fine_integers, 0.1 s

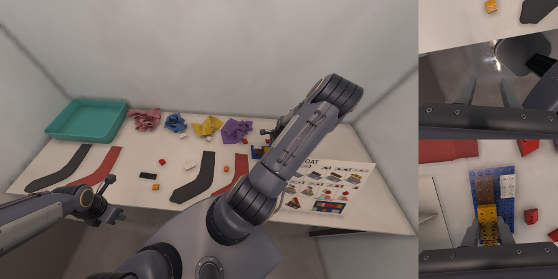R 223 -584 69, 0 -1 -100, 78 -62 0, 31. L 293 198 202, 0 0 -100, -80 -60 0, 44. Base. Head -33 55. Camera 33 -40 811, 49 -31 -82, -54 -84 0
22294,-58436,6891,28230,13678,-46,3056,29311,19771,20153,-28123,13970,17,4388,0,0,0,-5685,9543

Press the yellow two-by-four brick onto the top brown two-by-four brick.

22159,-58233,6028,28248,13687,-67,56,29286,19807,20142,-28120,13969,19,4388,-2,-4,4,-5673,9544
